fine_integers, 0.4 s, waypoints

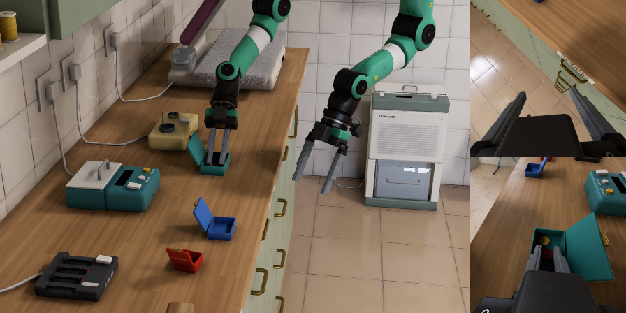R 412 -48 19, 57 48 -67, 65 -76 0, 21. L 330 199 24, 48 0 -88, 0 -100 0, 80. Base. Camera 1423 1214 749, -59 -70 -41, -76 65 -1
41189,-4836,1869,-24795,-9080,-11061,2060,32973,19939,2402,30428,-13,7789,8000,0,0,0

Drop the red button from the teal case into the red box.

41180,-4793,5411,-25255,-8262,-11203,1273,32980,19937,2379,30431,-17,7789,8000,9,0,3
